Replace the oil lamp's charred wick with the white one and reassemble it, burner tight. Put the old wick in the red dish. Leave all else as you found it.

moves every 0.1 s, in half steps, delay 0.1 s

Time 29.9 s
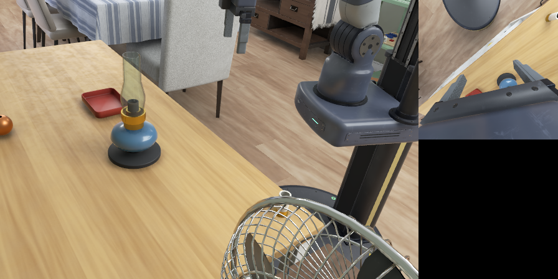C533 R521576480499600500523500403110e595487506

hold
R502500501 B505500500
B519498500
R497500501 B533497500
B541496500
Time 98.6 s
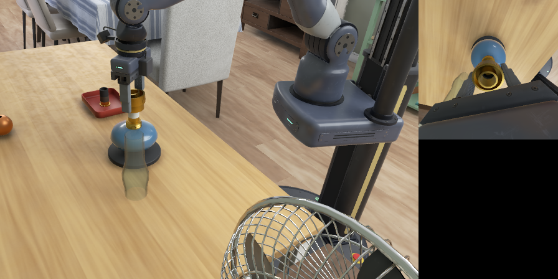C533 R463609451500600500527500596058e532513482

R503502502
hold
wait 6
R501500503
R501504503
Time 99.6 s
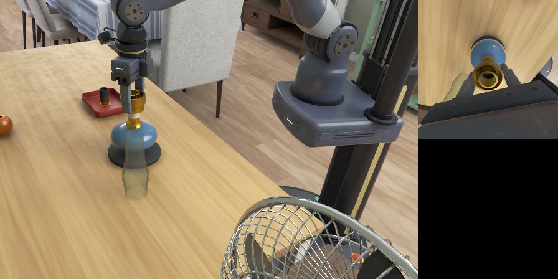C533 R463609451500600500527500596058e531513482

R502508501
R502508501
R502508501
R501508503
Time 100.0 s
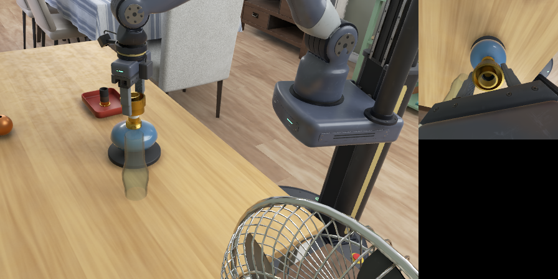C533 R463611451500600500527500596058e531514482

R502510501
R502510501
R502508501
R501506503
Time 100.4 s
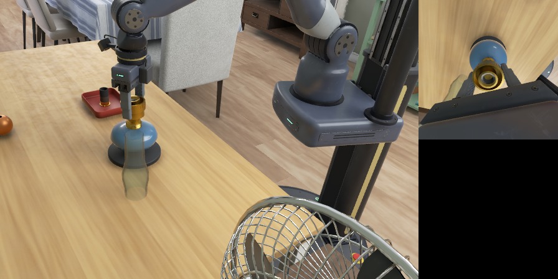C533 R463614451500600500527500596058e530515481

R501508503
R502508501
R502508501
R503508502
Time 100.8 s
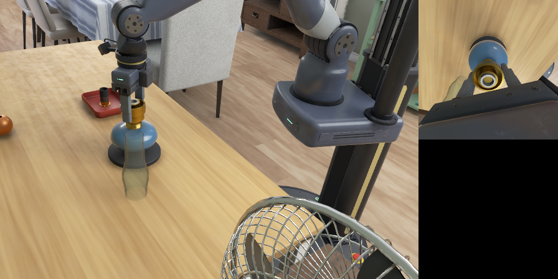C533 R463616451500600500527500596058e529515481

R503508502
R502508501
R502510501
R503512502
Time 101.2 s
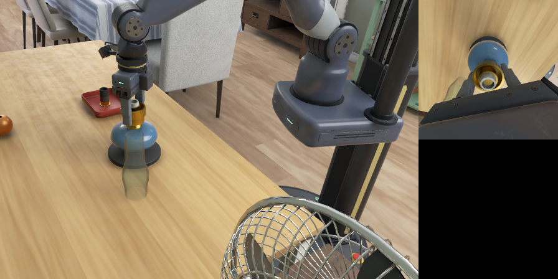C533 R463618451499600500527500596058e529516481

R503510502
R502498501
hold
hold
hold
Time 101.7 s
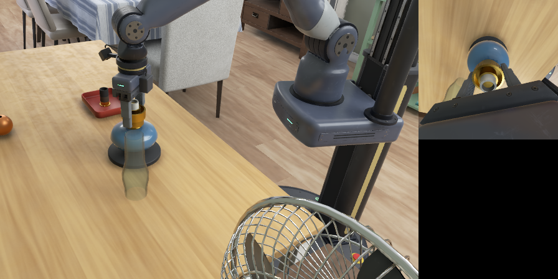C533 R463619451500600500527500596058e528516481

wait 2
R502498501500512500500
R502498501500526500500
R502498501500544500500
R502498501500562500500
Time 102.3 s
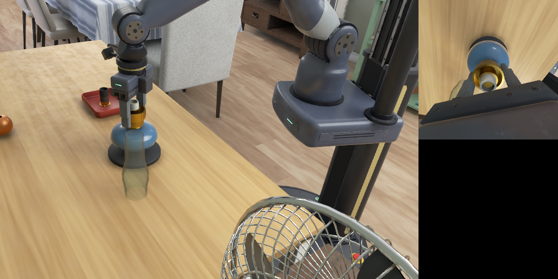C533 R463619451500600500545500589058e528516481

R502498501500582500500
R502498501500598500500
R502498501500602500500
R502498501500602500500
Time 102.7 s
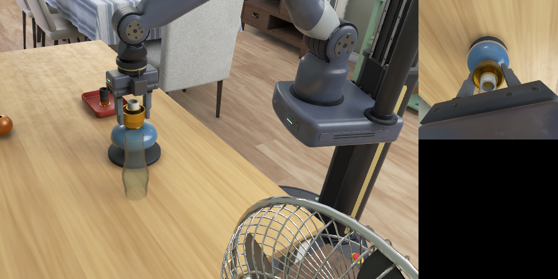C533 R463619451499600500592501540058e528516481

R502498501500602500500
R502498501501604498500
R503498502501604498500
R503498502500604500500
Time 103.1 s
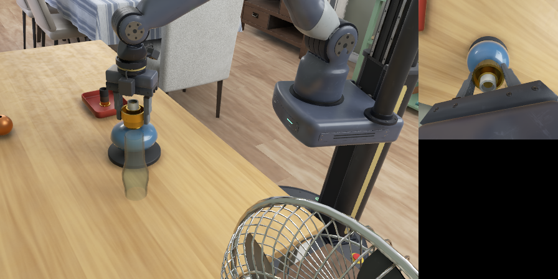C533 R463619451499600500593501464058e528517481

R503498502501604498500
R503498502501602498500
R503498502500602500500
R503498502500604500500
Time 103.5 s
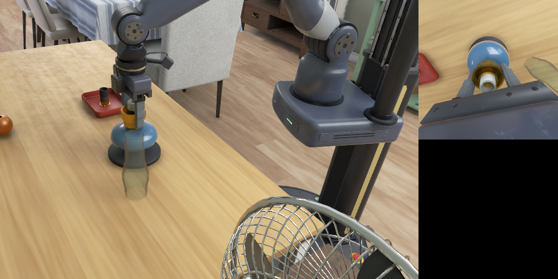C533 R463619451500600500541500409058e528517481

R503498502500604500500
R503498502500604500500
R503498502501604498500
R503498502501606498500
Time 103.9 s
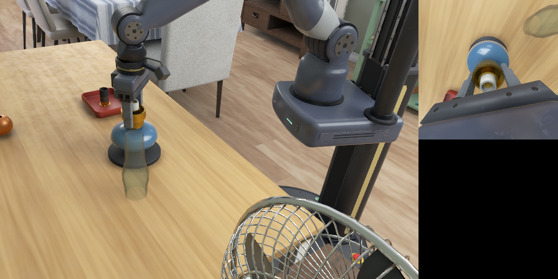C533 R463619451500600500464500407058e528517481

R503498502501604498500
R503498502501604498500
R503498502501602498500
R503498502501604498500
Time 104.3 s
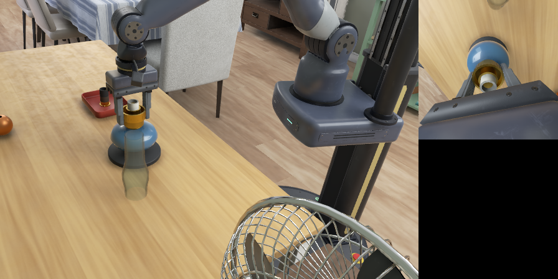C533 R463619451500600500409500459058e528517481

R503498502501604498500
R503498502501600498500
R502498501501584498500
R502498501501562498500
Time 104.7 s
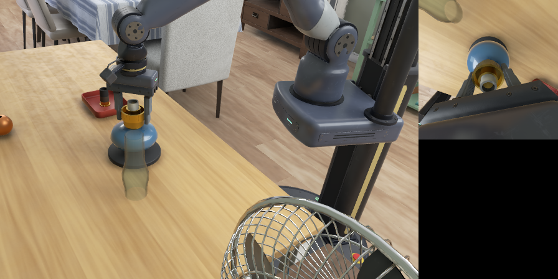C533 R463619451500600500405500530058e528517481

R502498501501532498500
R502498501499512497500
hold
hold
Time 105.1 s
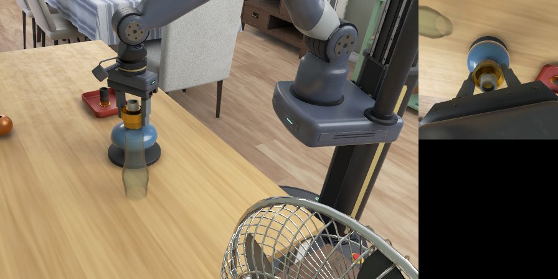C533 R463619451500600500410500544058e528517481

R502498501498496499510
R502498501498488499508
R502500501499470497500
R503500502500448500500
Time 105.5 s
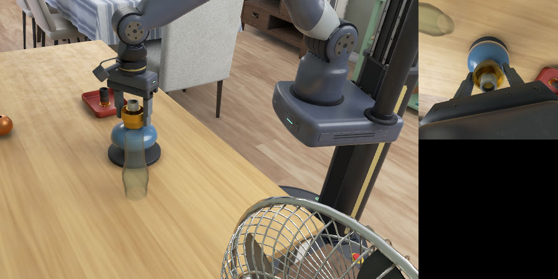C533 R463620451500600500406500533066e528517481

R502498501500424500500
R502496501500406500500
R501498503498400499500
R501498503498398499500
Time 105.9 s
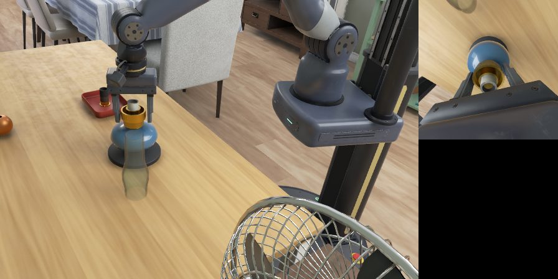C533 R463619451500600500405500469066e528517481

R502498501500398500500
R502498501499398502500
R502498501497400501500
R501498503498400499500
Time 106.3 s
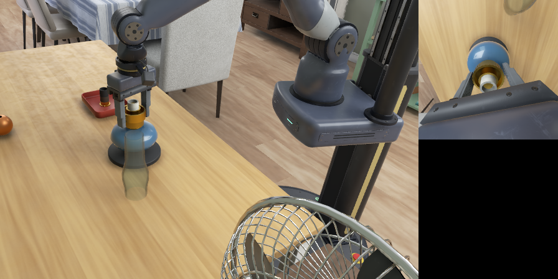C533 R463619451500600500454500411066e528517481

R502498501500400500500
R502498501500396500500
R502498501500396500500
R501500503499400502500
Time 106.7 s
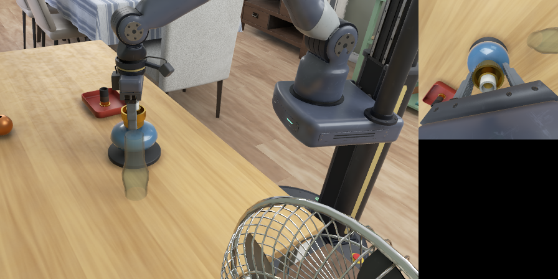C533 R463619451500600501529500404066e528517481

R502498501499400502500
R502498501500400500500
R502498501500398500500
R501498503498398499500
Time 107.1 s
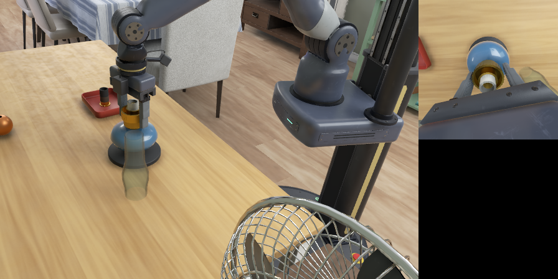C533 R463620451500600500587500451066e528517481

R502498504500398500500
R502500501500398500500
R502498501500398500500
R502498501500400500500
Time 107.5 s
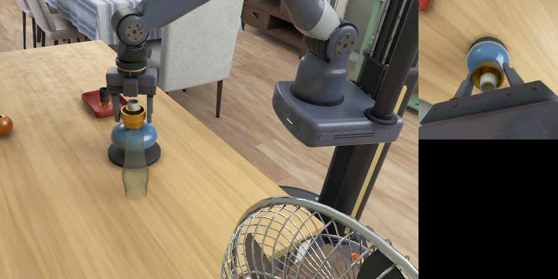C533 R463620451500600500597500525066e528517481

R502498501497398501500
R502498501497402501500
R501498503500414500500
R502498501500430500500
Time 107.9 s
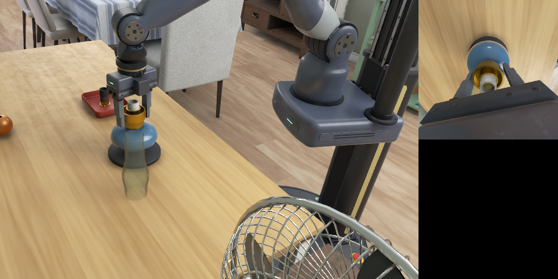C533 R463619451500600500556500583066e528517481

R502498501500454500500
R501498503499478502486
R502498501499496502500
R502498501500508500500
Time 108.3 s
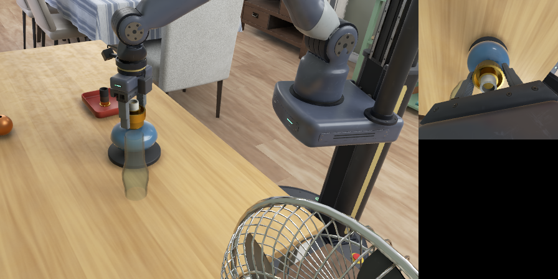C533 R463620451500600500537500593059e528517481

R502498501500526500500
R502498501500546500500
R502498501500574500492
R502498501500594500500
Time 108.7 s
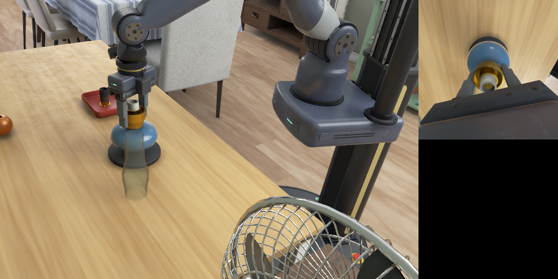C533 R463620451500600500567500575058e528517481

R502498501500602500500
R502498501501604498500
R502498501501606498500
R502498501501606498500
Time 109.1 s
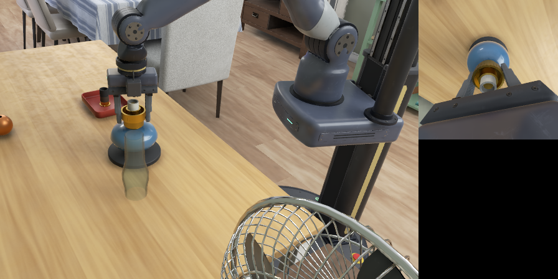C533 R463620451499600500600501506058e528517481

R502498501501604498500
R502498501501604498500
R502498501500606500500
R502498501500604500500
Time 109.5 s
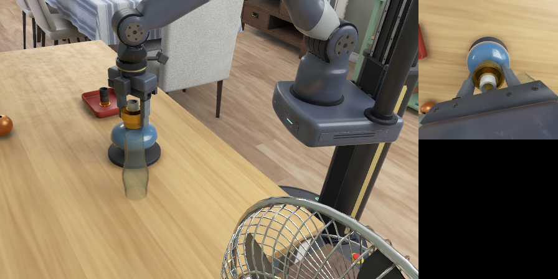C533 R463620451500600501574501433058e528517481

R502498501500604500500
R502498501500604500500
R502498501500604500500
R502498501500604500500
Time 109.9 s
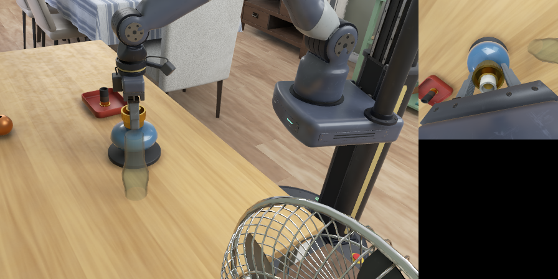C533 R463620451500600500504500400058e528517481

R501498503500604500500
R501498503500606500500
R501498503500606500500
R501498503501604498500
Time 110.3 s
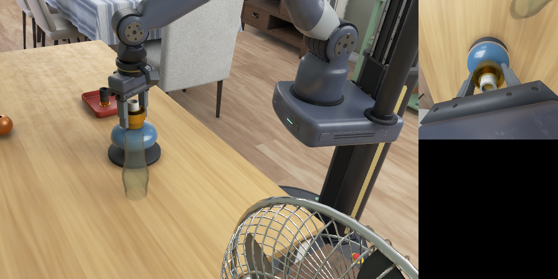C533 R463620451500600500432500426058e528517481

R501498503501606498500
R501498503503606499500
R501498503503604499500
R502498501501600498500
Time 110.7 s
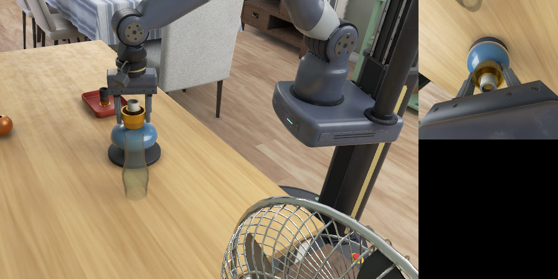C533 R463620451500600500400500497058e528517481

R502498501500584500500
R502498501500560500500
R502498504500534500500
hold
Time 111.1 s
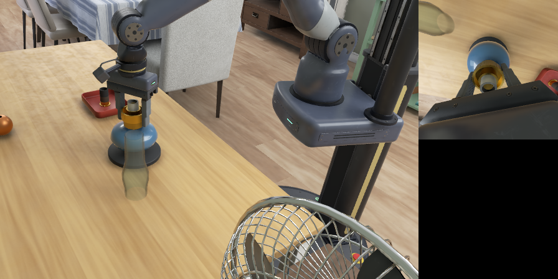C533 R463620451500600500410500543058e528517481

hold
R503498502500496500510
R502498501500488500508
R502498501500470500500
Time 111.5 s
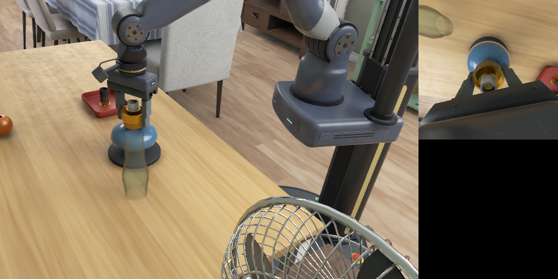C533 R463620451500600500408500540068e528517481

R501498503500448500500
R501498503500424500500
R502498501498406499500
R502498501498400499500
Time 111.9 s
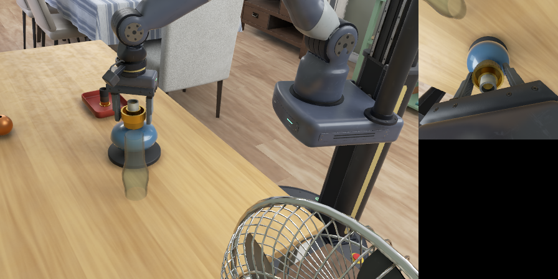C533 R463620451500600500401500487066e528517481

R501498503500398500500
R502498501500400500500
R502498501500400500500
R502498501497398501500
